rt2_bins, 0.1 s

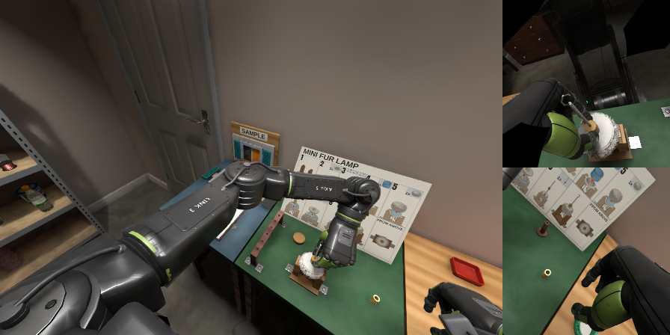R 360 -250 166, -1 1 -100, 100 6 -1, 14, tips 15 26 124, 15 67 126, 6 44 74, -10 40 66, -21 39 59. L 392 -14 137, -5 27 -96, 98 18 0, 4, tips 15 -33 124, 16 -60 125, 7 -44 64, -10 -41 57, -22 -41 52. Base. Camera 100 37 635, 71 37 -61, 46 -89 0

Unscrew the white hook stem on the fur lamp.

0 128 128 128 128 128 128 216 128 128 128 128 128 128 128 128 128 128 128 128 128 128 128 128 128 128 128 128 161 255 129 128 128 128 128 128 128 128 128 128 128 128 128 128 128 128 128 128
